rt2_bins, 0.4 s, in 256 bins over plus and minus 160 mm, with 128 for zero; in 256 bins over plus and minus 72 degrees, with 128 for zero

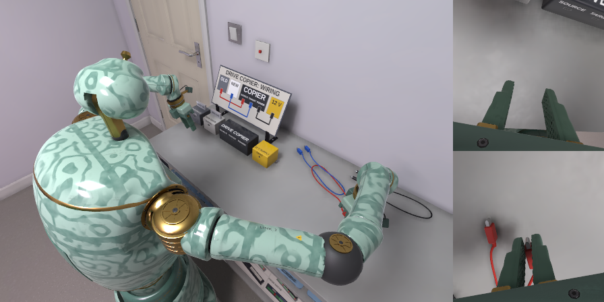R 555 -470 62, 3 5 -100, -91 41 -1, 10. L 445 222 135, 18 -20 -96, 0 -98 20, 36. Base. Camera -1 -527 779, 48 55 -68, 72 -69 -5

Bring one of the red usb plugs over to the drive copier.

0 107 191 156 142 118 174 255 128 127 128 128 128 128 171 128 128 128
